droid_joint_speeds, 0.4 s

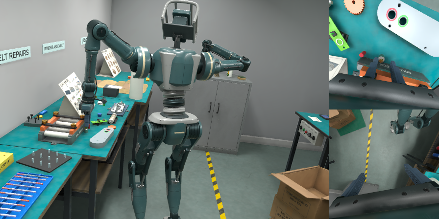R joints 146 87 -122 125 -73 108 -140, 308 -369 312, 0 0 -100, 0 100 0, 110. L joints 29 131 -115 127 -100 9 -115, -8 499 58, 0 0 -100, -94 34 0, 33. Torso joints 424. Base. Camera -1493 722 644, 87 -40 -30, -38 -92 12

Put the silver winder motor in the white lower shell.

[0.00, 0.00, 0.00, 0.00, 0.00, 0.00, 0.00, 0.00, 0.00, -0.02, -0.02, -0.02, -0.01, -0.01, 0.00, 0.70, 0.000, 0.000, 0.000, 0.000]
